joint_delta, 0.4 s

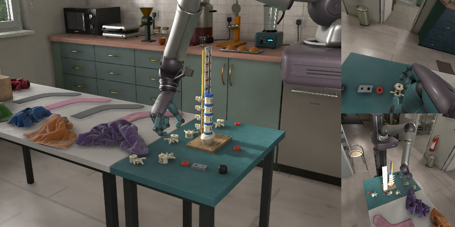R joints -22 75 -30 86 -101 -60 64, 491 92 103, -35 -9 -93, 33 92 -22, 27, tips 16 18 107, 16 76 108, 7 43 74, -10 40 66, -21 39 59. Torso joints 791. Base. Camera -64 1127 561, 45 -83 -32, -88 -47 -1

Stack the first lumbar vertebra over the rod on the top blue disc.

R498597494299336364365501t500500499i500500500m500501499r500500500l501500500 B500500500
